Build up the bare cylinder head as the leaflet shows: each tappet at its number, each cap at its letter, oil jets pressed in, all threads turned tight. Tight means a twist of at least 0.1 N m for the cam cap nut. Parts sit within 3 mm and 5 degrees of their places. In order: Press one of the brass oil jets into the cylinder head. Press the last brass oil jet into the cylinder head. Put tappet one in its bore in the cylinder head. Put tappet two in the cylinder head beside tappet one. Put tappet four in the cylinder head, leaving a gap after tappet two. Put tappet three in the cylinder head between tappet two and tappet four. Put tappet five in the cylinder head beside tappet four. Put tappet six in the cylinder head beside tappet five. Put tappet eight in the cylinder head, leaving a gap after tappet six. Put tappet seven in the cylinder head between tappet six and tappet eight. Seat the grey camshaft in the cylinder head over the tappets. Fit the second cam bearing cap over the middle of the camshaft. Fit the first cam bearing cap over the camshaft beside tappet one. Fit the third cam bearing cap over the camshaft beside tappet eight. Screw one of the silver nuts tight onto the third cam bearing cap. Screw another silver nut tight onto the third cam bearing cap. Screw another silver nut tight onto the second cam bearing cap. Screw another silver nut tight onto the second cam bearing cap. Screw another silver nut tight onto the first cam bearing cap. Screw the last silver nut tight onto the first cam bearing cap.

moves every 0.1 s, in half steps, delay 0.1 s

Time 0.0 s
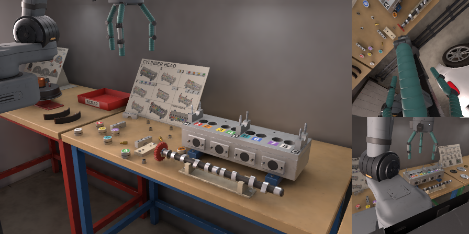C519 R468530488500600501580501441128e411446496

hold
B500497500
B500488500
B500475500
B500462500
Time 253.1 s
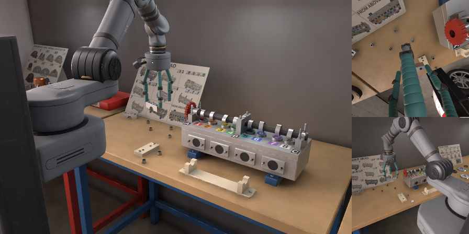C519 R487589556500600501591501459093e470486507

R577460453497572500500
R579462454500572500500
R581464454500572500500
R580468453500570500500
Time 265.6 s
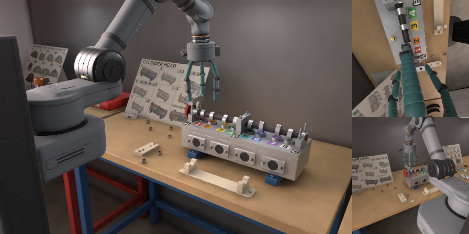C519 R528578532505600497491498400093e487483493

R500504500
R500506500
R501510498
R500510500
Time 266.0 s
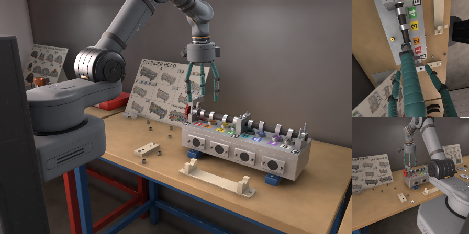C519 R528579532505600497491498400093e487483493

R500510500
R500510500
R501512498
R500512497
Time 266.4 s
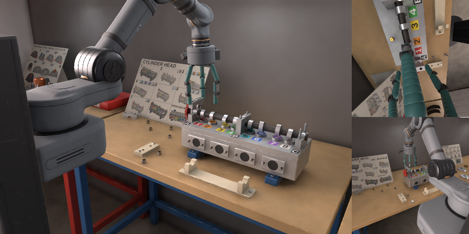C519 R528581532505600497491498400093e488484494

R501512498
R500510500
R500510500
R500512500
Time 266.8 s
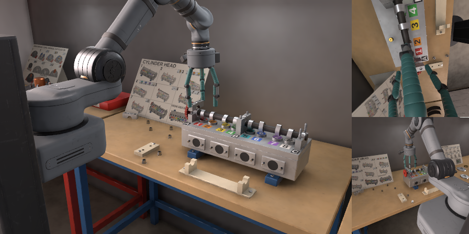C519 R528584532505600497491498400093e488485494

R500512500
R501512498
R501510498
R500510500
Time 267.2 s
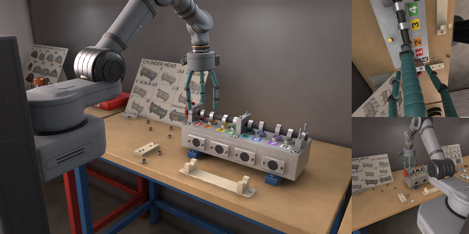C519 R528586532505600497491498400093e489486495

hold
R500500500
hold
hold
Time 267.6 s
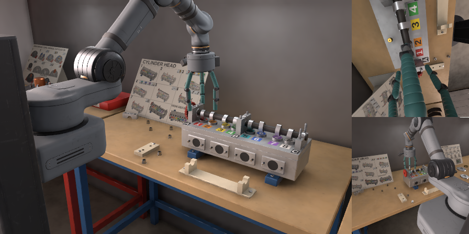C519 R528587532505600497491498400093e489486495

hold
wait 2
R501500498500500500510
R501500498498500499508
hold
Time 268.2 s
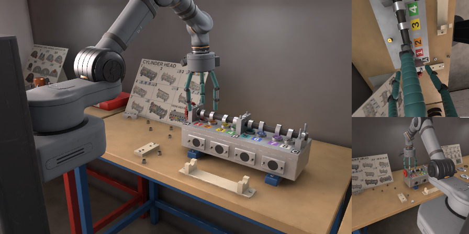C519 R528587532505600497491497400097e489486495

R499498502
hold
hold
R500498500
R500486500
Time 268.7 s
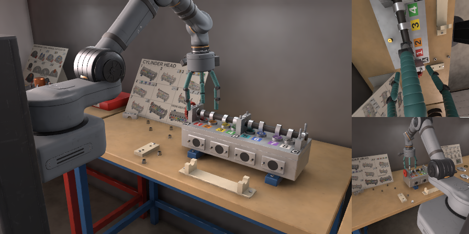C519 R528587532506600497491497400101e489486495

R499472504
R497470531503500503500
R495476567503500505460
R493488591503500508460
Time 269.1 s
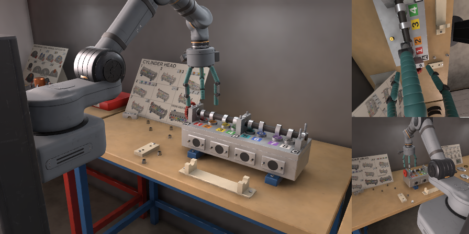C519 R527582535505600498491498400101e488486496

R492500601505500507460
R494504584505500504460
R495502559502500501460
R498500530503500500464
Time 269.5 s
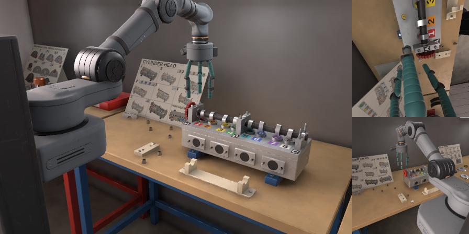C519 R526580554500600499491499400076e491500507

hold
R502500501
R502500501500500500500
R500500503
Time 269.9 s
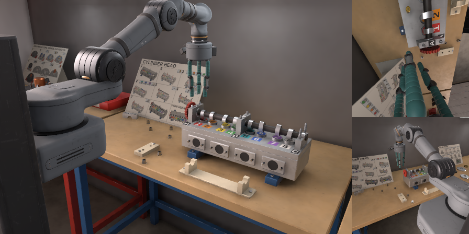C519 R525581558500600500491500400041e491504509

hold
hold
hold
B500502500
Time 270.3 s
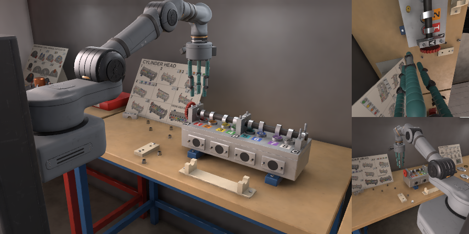C519 R525580558500600500491500400040e492505510

B500508500
B499518500
B499528500
B500537501
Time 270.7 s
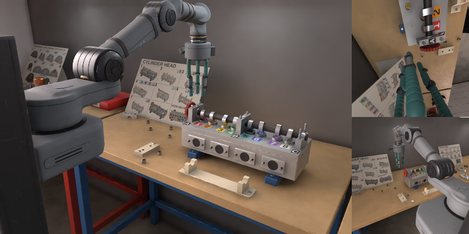C519 R523581560500600500491500400040e489505511

B500545501
B500552500
B500558500
B500564500
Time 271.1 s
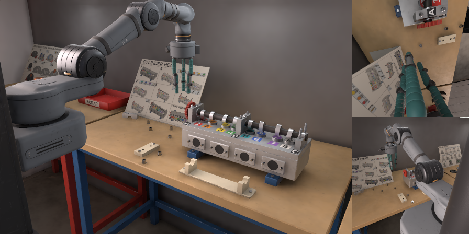C519 R507581571500600500491500400040e473505523

B500566501
B500568501
B500568501
B500568500
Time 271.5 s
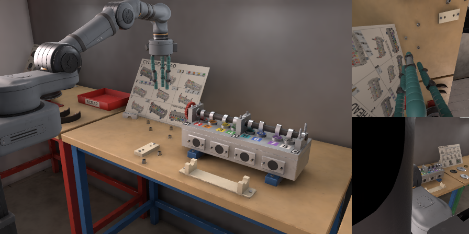C519 R484581589500600500492500400040e450505540

B500564500
B500560501
B500554501
B500548500
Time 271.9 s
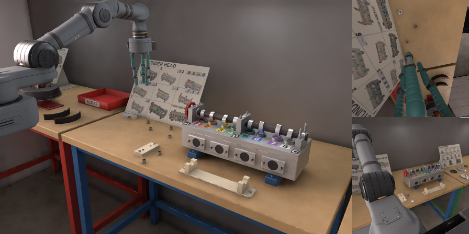C519 R461581606500600500492500400040e427505557

B500540500
B500531500
B500522500
B500512500
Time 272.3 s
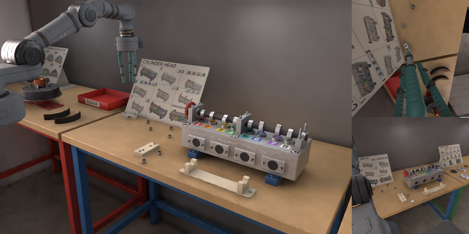C519 R446581617500600500492500400040e413505568

hold
hold
hold
hold
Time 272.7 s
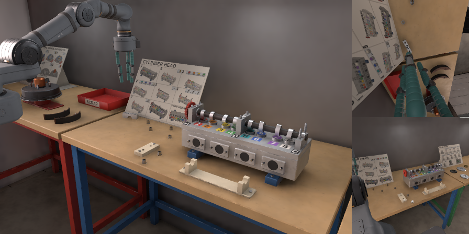C519 R444581618500600500492500400040e410505569

hold
hold
hold
hold
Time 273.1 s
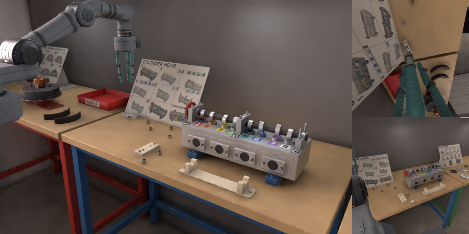C519 R444581618500600500492500400040e410505569

R498516499500484500500
R498538496500464500500
R501570498500446500500
R508594506500436500500
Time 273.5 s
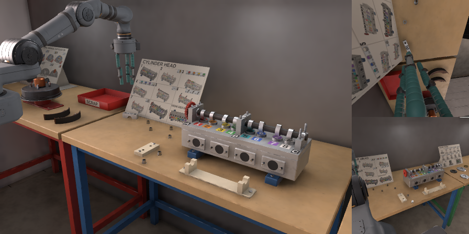C519 R444584618500600500505500400040e410505569

R509610511500428503500
R510606513502430501500
R508588509503448500500
R505566507501466498500
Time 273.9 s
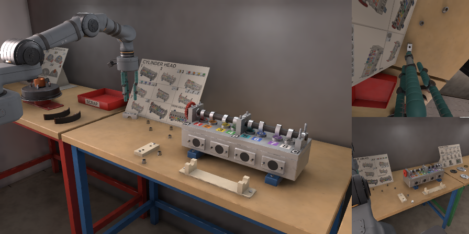C519 R445606619499600500552500415040e414517572

R502536504501484498500
hold
R502498501
hold
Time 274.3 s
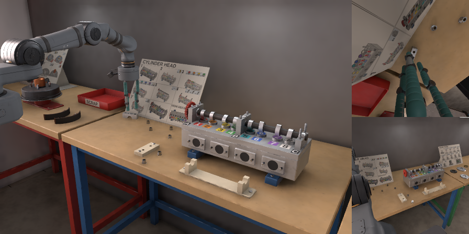C519 R446615620499600500565500424040e415523573

R500502500
R502516501
R500530503502498501500
R500534503
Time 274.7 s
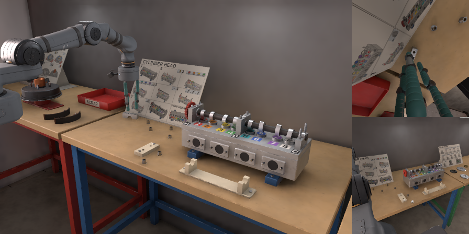C519 R446617620499600500565501424040e415524573

R500530500500498500477
R500518500
R502508501501500498500
R502502501501504498500
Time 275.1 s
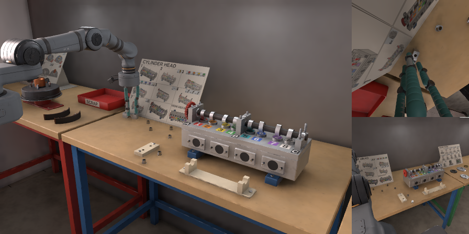C519 R446623620499600500566501425033e415529574

hold
hold
R500490500
R501476496
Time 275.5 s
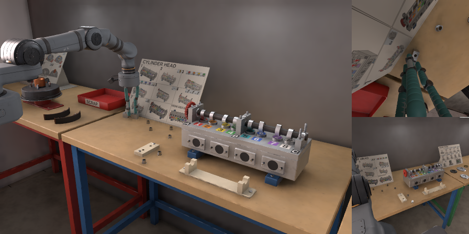C519 R446623620500600501565501424028e415528574

R513450479
R526428457
R538416437
R541414430
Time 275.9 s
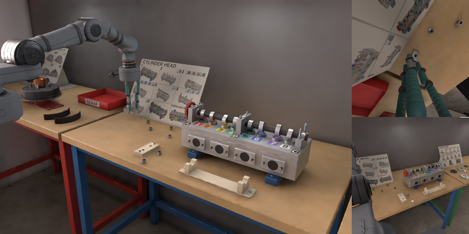C519 R449613616500600502565501424028e417517570

R543414429
R543414429
R542414426497500503500
R545412426
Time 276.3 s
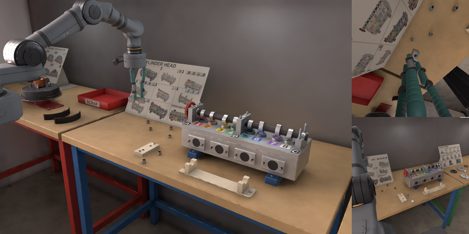C519 R458595601500600502565501424028e421501558

R545414426
R545416426
R546422424
R546432424
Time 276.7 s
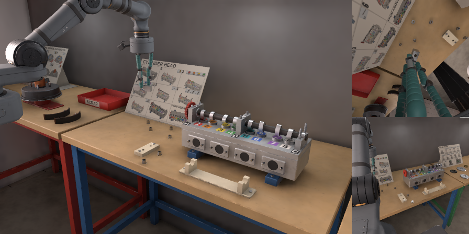C519 R468576586499600502565502424028e425492546

R540458434
R530484449
R516498475
hold
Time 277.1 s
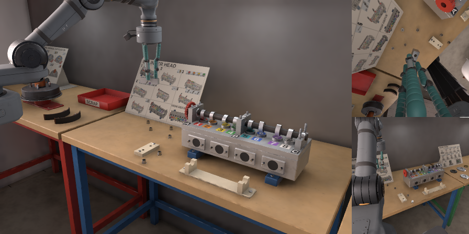C519 R476567572499600502565502424028e429489537

R499498502498500499500
hold
hold
B500496500
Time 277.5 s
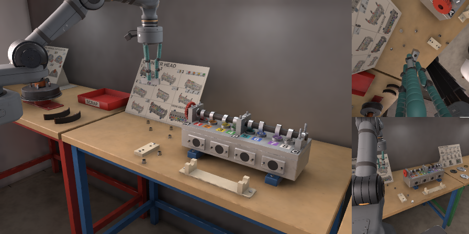C519 R477566571499600501565501424028e429489537

B500490500
R503500497 B500482500
B500475500
B500468500
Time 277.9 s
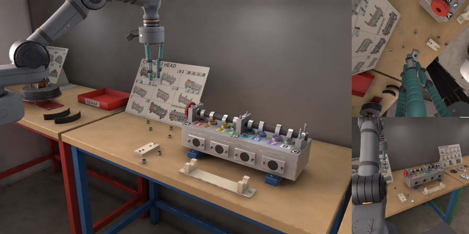C519 R480566569499600501565501424028e432489534

R501500498 B500462500
B500456500
B500451501
B500446501
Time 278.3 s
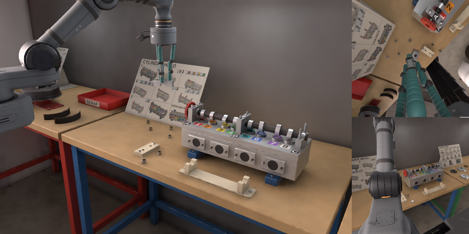C519 R493566559499600501565501424028e445489525

B500441500
B500437500
B499433500
B499432500
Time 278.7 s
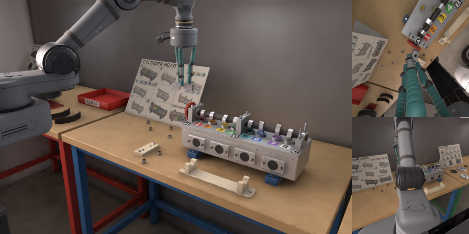C519 R513566544499600501565501424028e465489510

B500430500
B500428501
B500427501
B500428500
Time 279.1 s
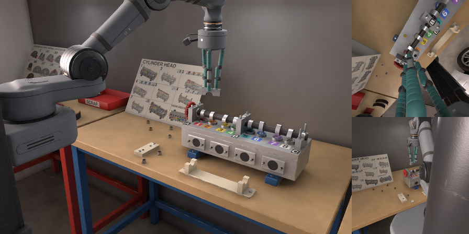C519 R537566526499600501565501424028e490489492

B499430500
B499432500
B500434500
B500437500
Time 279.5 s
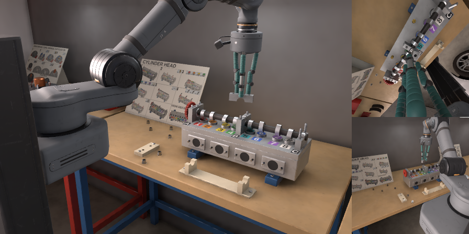C519 R562566508499600501565501424028e515489473

B500441501
B500445501
B500450500
B500456500
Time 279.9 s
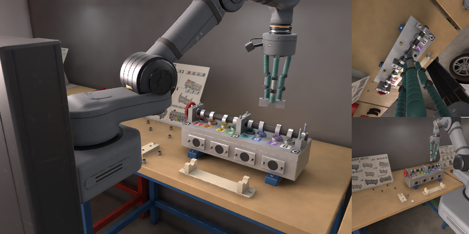C519 R583567493499600501565502424028e536489458

B499462500
B499468500
B500475500
B500482500
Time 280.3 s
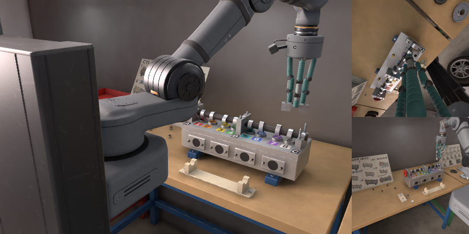C519 R597567482499600501565502424028e549489448

B500489500
hold
hold
hold
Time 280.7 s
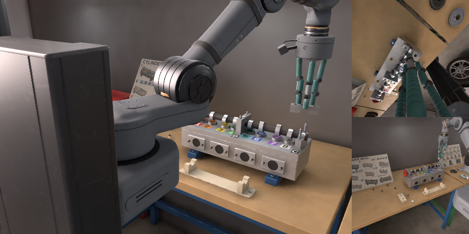C519 R602567479499600501565502424028e554489445

R500490500
R501480498500504500500
R505478494500524500500
R506482492500544500500
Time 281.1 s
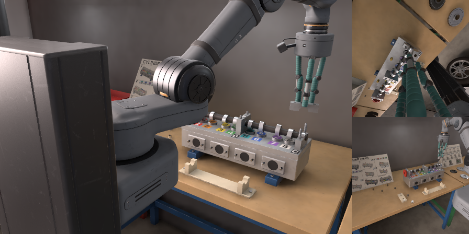C519 R601564479499600501564501423028e553489445

R508494494500558500500
R508506494500566500500
R504514495500568500500
R503514497500568500500
